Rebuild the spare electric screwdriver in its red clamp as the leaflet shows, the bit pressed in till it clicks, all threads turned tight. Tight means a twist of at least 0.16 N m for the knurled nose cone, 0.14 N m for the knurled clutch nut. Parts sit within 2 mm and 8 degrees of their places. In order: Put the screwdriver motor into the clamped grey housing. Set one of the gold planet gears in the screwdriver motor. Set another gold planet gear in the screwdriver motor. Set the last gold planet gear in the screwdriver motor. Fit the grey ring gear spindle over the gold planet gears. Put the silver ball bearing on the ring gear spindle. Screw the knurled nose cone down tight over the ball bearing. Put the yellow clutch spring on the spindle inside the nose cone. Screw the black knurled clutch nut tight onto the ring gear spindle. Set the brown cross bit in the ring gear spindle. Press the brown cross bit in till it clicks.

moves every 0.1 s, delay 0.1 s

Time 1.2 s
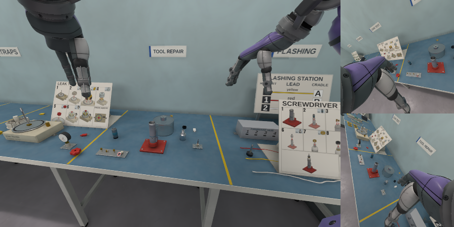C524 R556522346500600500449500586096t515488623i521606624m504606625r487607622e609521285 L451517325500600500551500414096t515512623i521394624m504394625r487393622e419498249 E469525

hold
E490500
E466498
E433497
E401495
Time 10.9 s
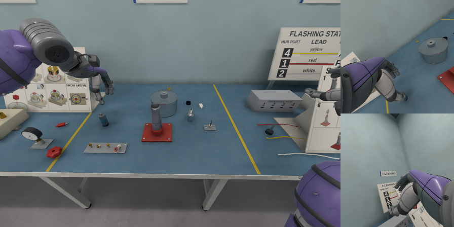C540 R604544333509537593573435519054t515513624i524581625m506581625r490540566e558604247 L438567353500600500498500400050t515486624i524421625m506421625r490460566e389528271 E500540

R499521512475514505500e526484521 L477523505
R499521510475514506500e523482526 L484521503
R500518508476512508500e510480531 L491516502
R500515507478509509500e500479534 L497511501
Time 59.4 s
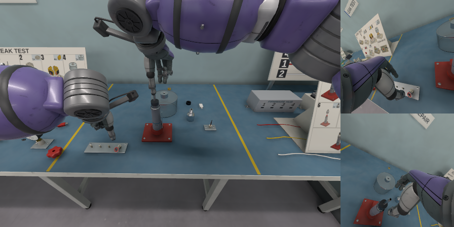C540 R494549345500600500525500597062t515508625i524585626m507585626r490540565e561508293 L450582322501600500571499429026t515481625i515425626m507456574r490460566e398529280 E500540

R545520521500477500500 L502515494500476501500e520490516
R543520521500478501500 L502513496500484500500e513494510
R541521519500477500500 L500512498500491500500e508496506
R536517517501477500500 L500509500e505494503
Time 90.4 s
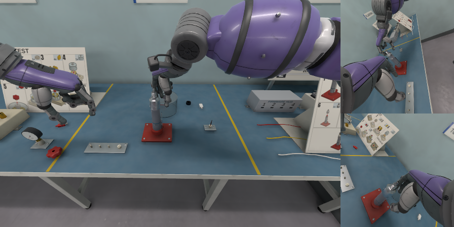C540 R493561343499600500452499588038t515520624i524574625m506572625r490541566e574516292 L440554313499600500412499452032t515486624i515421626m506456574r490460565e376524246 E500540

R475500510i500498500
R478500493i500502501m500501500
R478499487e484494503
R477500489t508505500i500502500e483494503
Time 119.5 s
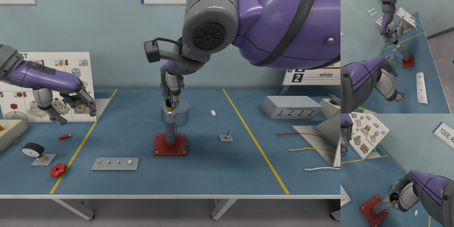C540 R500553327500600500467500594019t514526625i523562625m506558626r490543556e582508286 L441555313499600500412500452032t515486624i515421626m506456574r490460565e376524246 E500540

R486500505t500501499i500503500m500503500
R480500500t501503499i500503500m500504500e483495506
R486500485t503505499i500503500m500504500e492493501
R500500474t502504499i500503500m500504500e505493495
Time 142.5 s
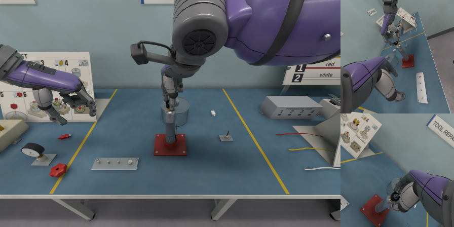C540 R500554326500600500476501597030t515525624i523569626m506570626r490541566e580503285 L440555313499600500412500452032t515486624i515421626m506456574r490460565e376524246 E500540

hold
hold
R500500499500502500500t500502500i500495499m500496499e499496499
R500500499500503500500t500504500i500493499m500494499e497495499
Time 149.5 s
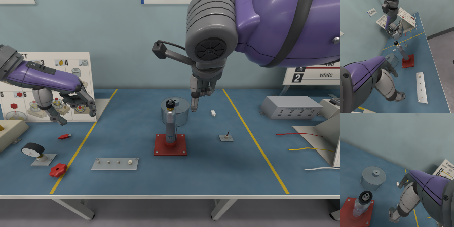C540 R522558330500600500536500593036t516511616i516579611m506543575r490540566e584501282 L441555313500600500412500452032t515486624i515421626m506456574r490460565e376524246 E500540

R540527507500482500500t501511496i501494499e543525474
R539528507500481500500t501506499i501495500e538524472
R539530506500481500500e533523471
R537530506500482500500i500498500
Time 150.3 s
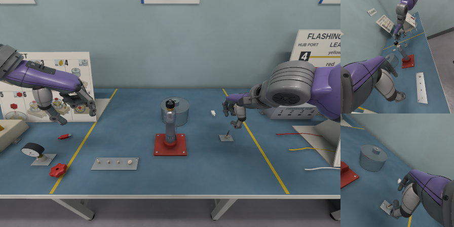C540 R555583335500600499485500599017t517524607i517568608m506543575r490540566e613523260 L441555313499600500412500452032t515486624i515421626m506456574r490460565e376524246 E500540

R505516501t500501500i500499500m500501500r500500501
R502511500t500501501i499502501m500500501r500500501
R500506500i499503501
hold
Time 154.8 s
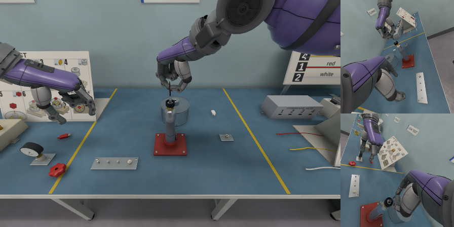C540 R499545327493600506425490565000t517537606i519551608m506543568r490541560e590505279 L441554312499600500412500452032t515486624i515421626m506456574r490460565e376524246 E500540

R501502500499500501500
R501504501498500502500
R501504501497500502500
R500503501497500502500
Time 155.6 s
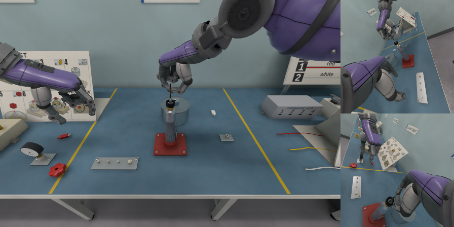C540 R499547328489599502425490566000t517537606i519551608m506543568r490541560e591507280 L441554312499600500412500452032t515486624i515421626m506456574r490460565e376524246 E500540

hold
R500501500
hold
R500502499
hold
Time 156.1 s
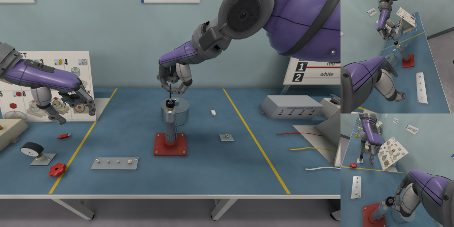C540 R499548327489599502425490566000t517537606i519551608m506543568r490541560e591507280 L441554312499600500412500452032t515486624i515421626m506456574r490460565e376524246 E500540

R500502500
hold
R500502500
hold
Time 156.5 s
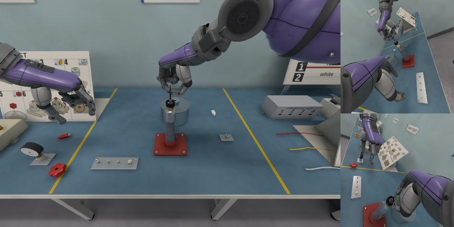C540 R499548327489599502425490566000t517537606i519551608m506543568r490541560e591508280 L441554312499600500412500452032t515486624i515421626m506456574r490460565e376524246 E500540

R500501500
R500501500
hold
hold
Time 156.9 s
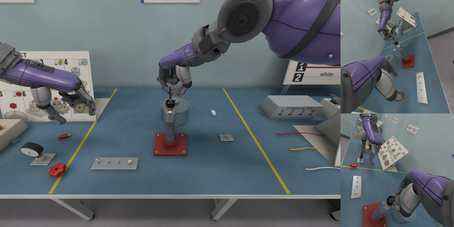C540 R499549327489599502425491566000t517537606i519551608m506543568r490541560e591508280 L441554312499600500412500452032t515486624i515421626m506456574r490460565e376524246 E500540

hold
R500501500
R500502500
R500503500
R500503500
R500503500
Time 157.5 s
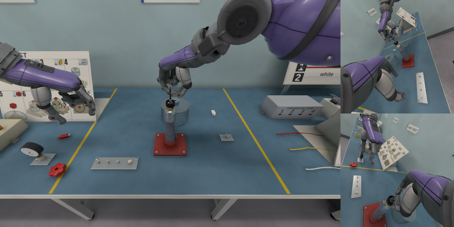C540 R499550327489599502425491566000t517537606i519551608m506543568r490541560e591508280 L441554312499600500412500452032t515486624i515421626m506456574r490460565e376524246 E500540

R500503500e500497499
hold
hold
hold
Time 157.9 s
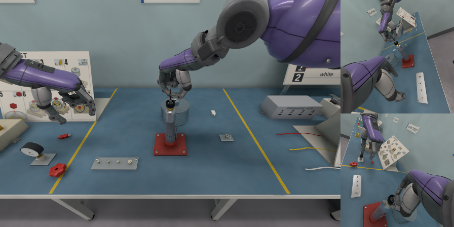C540 R499551327489599502425490566000t517537606i519551608m506543568r490541560e591508280 L441554313499600500412500452032t515486624i515421626m506456574r490460565e376524246 E500540

Rt500501500i500499499
R500499500t500501500i500499500
Rt500499500i500501500
Rt500498500i500502500
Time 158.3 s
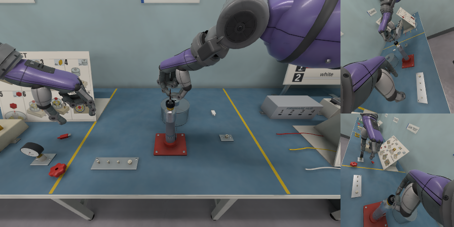C540 R499551327489599502425491566000t517536607i519551608m506544568r490541560e591508280 L441554313499600500412500452032t515486624i515421626m506456574r490460565e376524246 E500540

Rt500497500i500503500
Rt500497500
R500499500t500492500i498511500m500500502r500499502
R500497500t500489501i498515500r500499504
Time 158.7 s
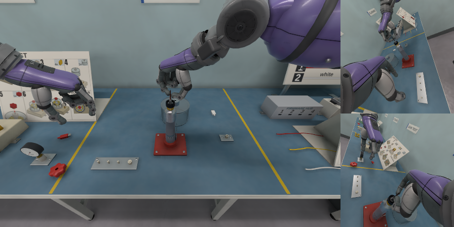C540 R499550327489599502425491566001t517533606i519554608m506544568r490541560e591508280 L441554313499600500412500452032t515486624i515421626m506456574r490460565e376524246 E500540

R500493500500500498500m500500502r500499504
R500489499500500497500t500497500m500500504r500500503
R499483498499500496500i500502499m500500504r500500502
R499479498499500496500t500501499m500500503
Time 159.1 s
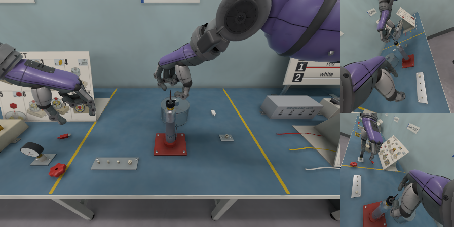C540 R500547327492600501425493566018t517523607i517569608m506543572r490540565e590505280 L441554313499600500412500452032t515486624i515421626m506456574r490460565e376524246 E500540

R499478497499499496500r500500501
R499481498499499495500
R500485499500500496500
R500491499500500498500
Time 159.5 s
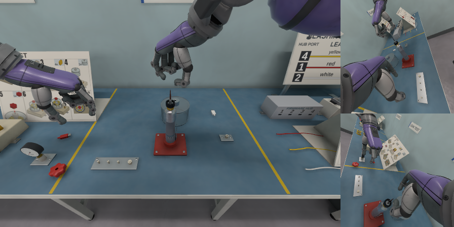C540 R499539326498600500424498565017t517524606i517569607m506543574r490540566e587501280 L441554313499600500412499452032t515486624i515421626m506456574r490460565e376524246 E500540

R500495499500500499500
hold
hold
hold
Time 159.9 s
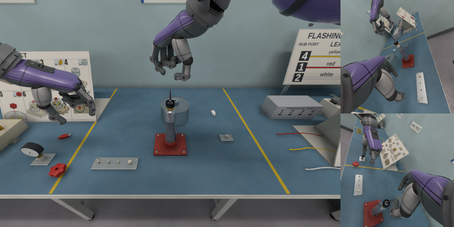C540 R499536326500600500424500565017t517524606i517569607m506543574r490540566e586499280 L441554313499600500412500452032t515486624i515421626m506456574r490460565e376524246 E500540

Rt504502501i499503502m500500501
Rt525515503i499521508m499499515r500499507
Rt543534496i501549505m497528545r498508533
Rt543550482i504557494m497581544r495549553
Rt521557470i508543486m499600512r492593530
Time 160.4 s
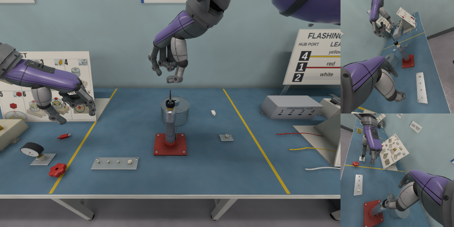C540 R499536326500600500424500565020t554547608i516607616m504557611r490542591e586499280 L441554313499600500412500452032t515486624i515421626m506456574r490460565e376524246 E500540

Rt494548469i509521488m501573484r494589497
Rt486528481i506511491r499550480
Rt488511494i503506493m501510491
Rt494503500m500507493r500507492
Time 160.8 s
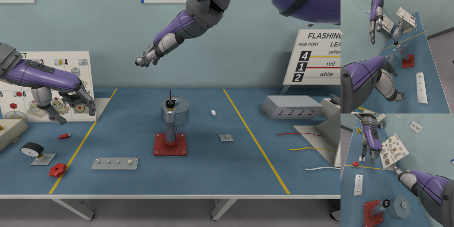C540 R499536326500600500424500565028t561601575i526640601m504647609r482637605e586499280 L441554313499600500412500452032t515486624i515421626m506456574r490460565e376524246 E500540

R498502501501500502500t497500502m500505495
R495505502504500505500t499500500
R492508503507500508500
R490512504509500510500r500501500
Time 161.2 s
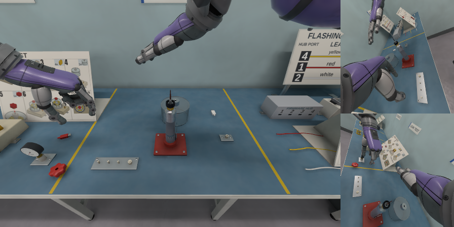C540 R498537326497600503424496565030t555604575i527643597m504653602r482644597e587501280 L441554313499600500412500452032t515486624i515421626m506456574r490460565e376524246 E500540

R488516505510500511500
R486520505510500512500
R486523505510500512500
R488526504510500513500
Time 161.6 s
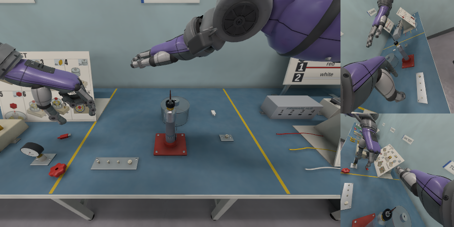C540 R492545329479596519427472563030t556604574i527643596m504653602r482645597e591510281 L441554313499600500412500452032t515486624i515421626m506456574r490460565e376524246 E500540

R491526502509500511500
R494523501507500508500
R496520501505500505500
R498517501
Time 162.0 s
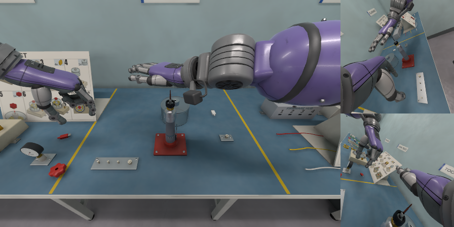C540 R487555331465589530433454558030t556604574i527643596m504653602r482645597e593523282 L441554313499600500412500452032t515486624i515421626m506456574r490460565e376524246 E500540

R500512500
R500509500
R500505501
R500503501
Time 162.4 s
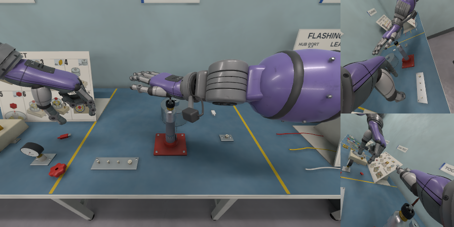C540 R487560331465588531433453558030t556604574i527643596m504653602r482645597e593527283 L441554313499600500412500452032t515486624i515421626m506456574r490460565e376524246 E500540

hold
hold
hold
R500501500
R500503500
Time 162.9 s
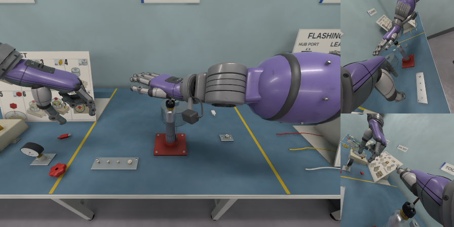C540 R487561331465588531433453558030t556604574i527643596m504653602r482645597e593527283 L441554313499600500412500452032t515486624i515421626m506456574r490460565e376524246 E500540

R500505500
R500505500
R500505500
R500505500
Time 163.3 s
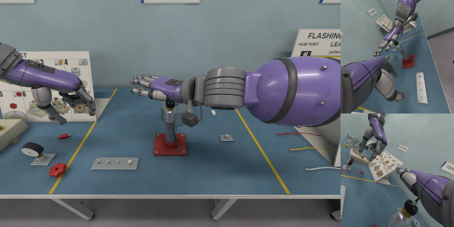C540 R487562331465588531433453558030t556604574i527643596m504653602r482645597e593528283 L441554313499600500412500452032t515486624i515421626m506456574r490460565e376524246 E500540

R500505500e500500500
R500505500
R500506500
R500508500
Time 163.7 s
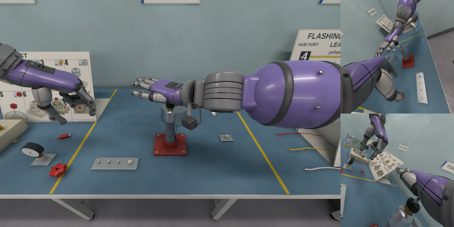C540 R487564331465588531433453558030t556604574i527643596m504653602r482645597e593529283 L441554313499600500412500452032t515486624i515421626m506456574r490460565e376524246 E500540

R500510500
R500511501
R500512501
R500514501
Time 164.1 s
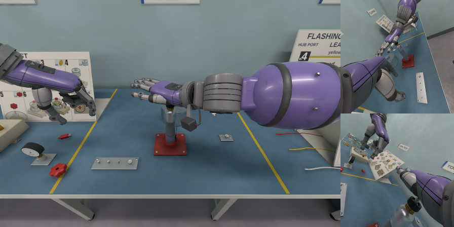C540 R487565331466589531432454557030t556604574i527643596m504653602r482645597e593529283 L441554313499600500412500452032t515486624i515421626m506456574r490460565e376524246 E500540

R500515501
R500501501500500501500
hold
R499502502500500503500
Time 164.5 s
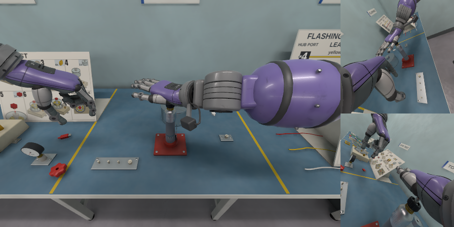C540 R487565331467589531432455558030t556604574i527643596m504653602r482645597e593528283 L441554313499600500412500452032t515486624i515421626m506456574r490460565e376524246 E500540

hold
hold
hold
R500496501500500502500
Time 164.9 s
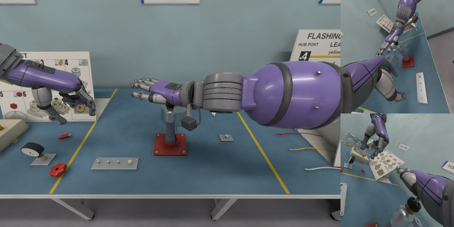C540 R487565331466589531433454558030t556604574i527643596m504653602r482645597e593529283 L441554313499600500412500452032t515486624i515421626m506456574r490460565e376524246 E500540

R500488500
R500476500
R501467499
R509460497e507469490 Le500501500
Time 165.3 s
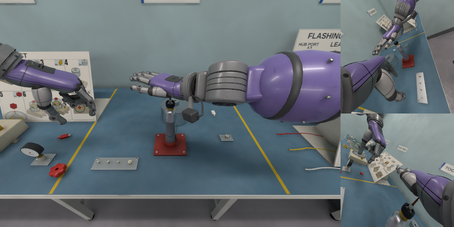C540 R487556331464588531433453558030t556604574i527643596m504653602r482645597e594524282 L441554313499600500412500452032t515486624i515421626m506456574r490460565e376524246 E500540

R518458493
R529460488
R537467484
R542471483
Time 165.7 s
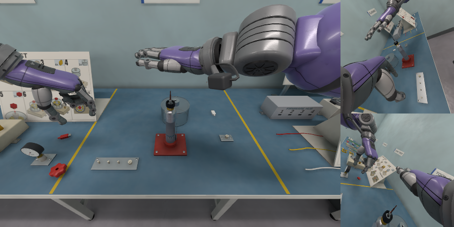C540 R499539326464588531433453558030t556604574i527643596m504653602r482645597e603513271 L441554313500600500412500452032t515486624i515421626m506456574r490460565e376524246 E500540

R543475482
R543479482
R544480482
R542483483
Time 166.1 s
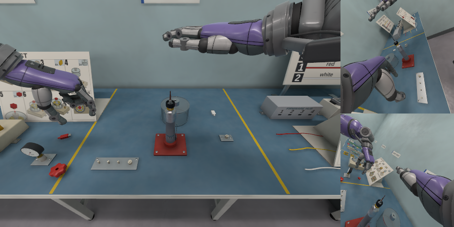C540 R515530319464588531434452558030t556604574i527643596m504653602r482645597e613514258 L441554313500600500412500452032t515486624i515421626m506456574r490460565e376524246 E500540

R537485484
R530489487
R524492490
R518494494
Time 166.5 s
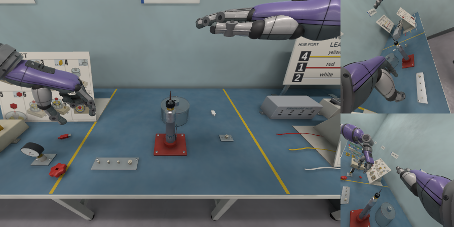C540 R531524312464588531433452557030t556604574i527643596m504653602r482645597e621520242 L441554313500600500412500452032t515486624i515421626m506456574r490460565e376524246 E500540

R512496496
hold
R501500500
hold
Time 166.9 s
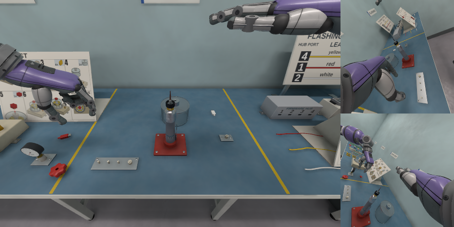C540 R534523311464588531433453558030t556604574i527643596m504653602r482645597e622521240 L441554313499600500412500452032t515486624i515421626m506456574r490460565e376524246 E500540

R500500500
hold
hold
hold
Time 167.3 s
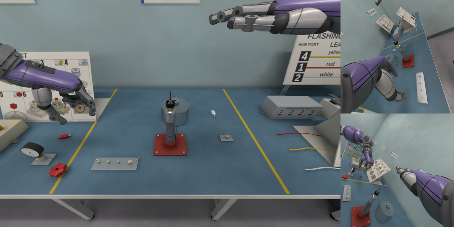C540 R534523311464588531433453558030t556604574i527643596m504653602r482645597e621521240 L441554313499600500412500452032t515486624i515421626m506456574r490460565e376524246 E500540

hold
hold
hold
hold
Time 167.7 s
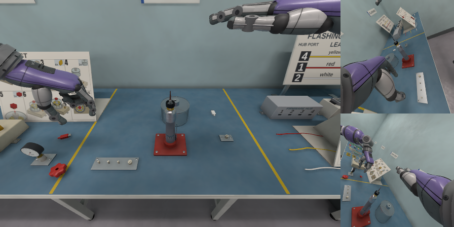C540 R534523311464588531433453558030t556604574i527643596m504653602r482645597e621521240 L441554313499600500412500452032t515486624i515421626m506456574r490460565e376524246 E500540

done
